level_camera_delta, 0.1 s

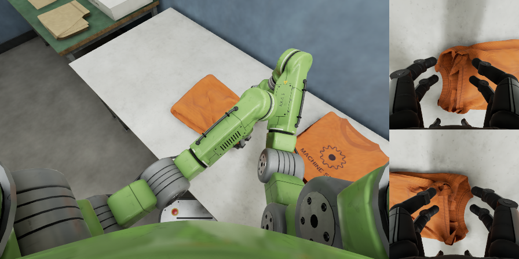R 265 637 439, -11 99 11, 75 16 -64, 59, tips 18 -38 146, 18 37 146, -18 37 146, -18 -37 146. L 135 635 295, -11 99 11, -75 -16 64, 59, tips 18 38 147, 18 -38 146, -18 -37 147, -18 37 146. Base. Head 0 63. Camera 724, 0 89 45, 100 0 0

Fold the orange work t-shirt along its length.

R501492500496500496501t500500500i500500500m500500500r500500500 L501493500496500496501t500500500i500500500m500500500r500500500 B500500500
